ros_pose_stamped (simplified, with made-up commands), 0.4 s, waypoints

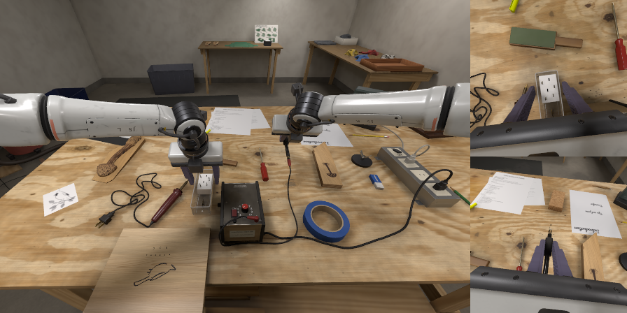R 718 -181 98, 67 -7 -74, -10 -99 0, 18. L 572 97 38, 29 1 -96, 3 -100 0, 67. Base. Head 0 39. Camera 156 0 470, 78 0 -63, 0 -100 0
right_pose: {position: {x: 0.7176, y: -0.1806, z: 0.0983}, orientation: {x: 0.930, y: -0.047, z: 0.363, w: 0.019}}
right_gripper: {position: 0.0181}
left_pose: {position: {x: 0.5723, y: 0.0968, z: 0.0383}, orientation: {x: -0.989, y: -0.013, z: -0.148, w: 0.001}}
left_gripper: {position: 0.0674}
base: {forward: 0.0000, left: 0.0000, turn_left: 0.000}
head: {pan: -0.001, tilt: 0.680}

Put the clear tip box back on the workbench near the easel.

right_pose: {position: {x: 0.7174, y: -0.1805, z: 0.0982}, orientation: {x: 0.930, y: -0.047, z: 0.363, w: 0.019}}
right_gripper: {position: 0.0000}
left_pose: {position: {x: 0.5724, y: 0.0966, z: 0.0282}, orientation: {x: -0.989, y: -0.013, z: -0.149, w: 0.000}}
head: {pan: 0.000, tilt: 0.679}
